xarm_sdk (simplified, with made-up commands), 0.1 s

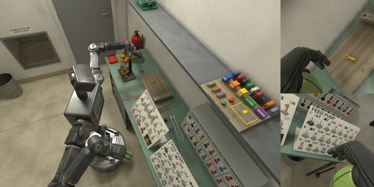R 303 -314 1205, 0 0 -100, 100 1 0, 96, tips 15 -12 123, 21 106 124, 4 106 125, -13 107 122, -28 104 102. L 351 594 1121, -1 2 -100, -99 -16 1, 71, tips 15 -3 124, 24 -89 126, 6 -90 125, -10 -40 66, -21 -39 60. Base. Camera 395 -549 2114, 0 60 -80, 100 6 4
right.set_servo_cartesian([302.7, -314.2, 1205.5, -179.7, 0.2, 90.3])
right.set_gripper_position(850)
right.move_thumb(15.0, -12.1, 123.1)
right.move_index(21.1, 105.7, 124.2)
right.move_middle(4.0, 106.3, 125.3)
right.move_ring(-12.5, 106.7, 121.6)
right.move_little(-28.1, 104.4, 102.2)
left.set_servo_cartesian([350.7, 594.4, 1120.8, 179.4, 1.5, -80.9])
left.set_gripper_position(631)
left.move_thumb(15.0, -3.4, 124.4)
left.move_index(24.0, -89.5, 125.7)
left.move_middle(5.8, -89.9, 125.1)
left.move_ring(-9.8, -40.0, 66.1)
left.move_little(-20.9, -38.8, 59.6)
base.move(0.0, 0.0, 0.0)

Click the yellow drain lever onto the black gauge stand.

right.set_servo_cartesian([303.3, -314.0, 1205.4, -179.7, 0.2, 90.3])
right.move_thumb(14.9, -12.0, 123.1)
left.set_servo_cartesian([380.7, 595.6, 1082.7, 179.5, 3.1, -75.3])
left.set_gripper_position(630)
left.move_thumb(15.0, -3.5, 124.4)
left.move_index(23.9, -89.3, 125.6)
left.move_middle(5.8, -90.1, 125.1)
left.move_ring(-9.8, -40.5, 65.5)
left.move_little(-20.6, -38.8, 59.6)
base.move(0.1, 0.0, 0.0)
